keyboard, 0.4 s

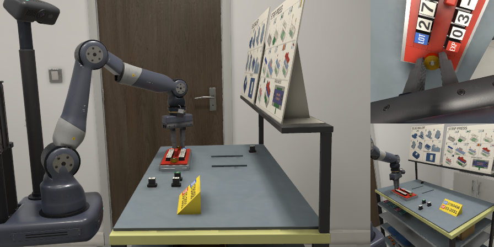R -37 291 1388, 0 100 0, -89 0 -46, 24. Base. Camera 342, -1 15 99, 100 4 0

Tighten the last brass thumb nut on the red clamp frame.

> r4 s1 z15
